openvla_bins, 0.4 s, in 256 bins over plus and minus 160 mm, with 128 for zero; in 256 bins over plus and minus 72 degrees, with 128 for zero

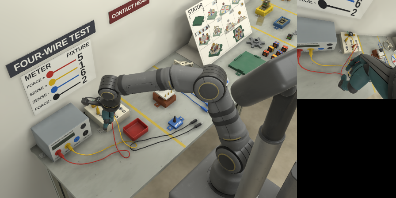R -150 105 1234, -14 94 32, 9 -31 95, 7, tips 15 25 90, 15 54 92, 5 37 62. Base. Camera 1130, -1 -69 -72

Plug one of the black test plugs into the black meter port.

176 109 130 127 104 68 24 128 128 128 128 128 128 128 128 128 128 128 128
